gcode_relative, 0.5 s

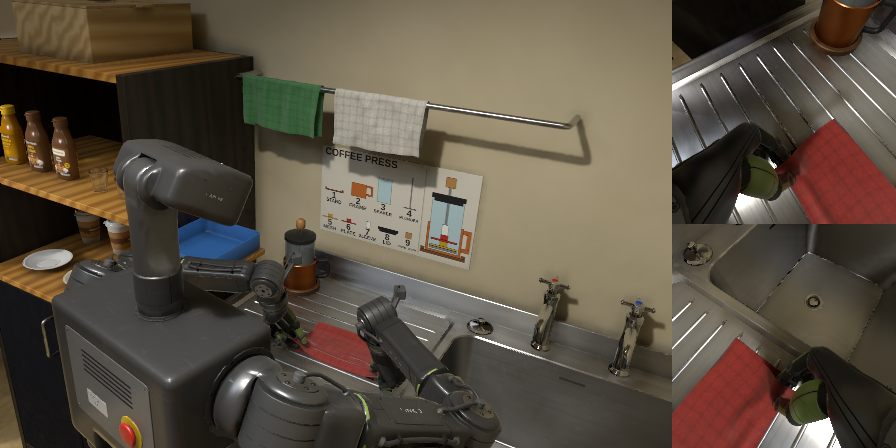R 527 -38 25, 18 61 -77, 33 -78 -54, 5, tips 15 36 124, 24 56 127, 6 57 125, -10 41 60, -22 40 56. L 491 166 27, 37 -52 -77, -6 -84 54, 5, tips 16 -37 125, 23 -55 125, 6 -58 125, -10 -41 62, -21 -40 56. Base. Camera -359 -605 832, 72 57 -40, 64 -77 4

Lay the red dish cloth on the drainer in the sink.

T1 G91 G1 X1.1 Y-8.3 Z4.0 A0.0 B0.0 C0.0 S25.5
T1 M100 (thumb) 0.0 -2.9 0.0
T1 M100 (index) -0.6 4.8 0.0
T1 M100 (middle) 0.0 3.4 -0.2
T1 M100 (ring) 0.2 -0.3 3.2
T1 M100 (little) 0.1 -0.5 1.0
T2 G91 G1 X-1.1 Y7.2 Z4.0 A0.0 B0.0 C0.0 S25.2
T2 M100 (thumb) -0.4 3.3 -0.1
T2 M100 (index) 0.1 -4.6 -0.8
T2 M100 (middle) -0.1 -2.3 -0.1
T2 M100 (ring) 0.1 -0.1 2.3
T2 M100 (little) 0.1 0.3 0.9
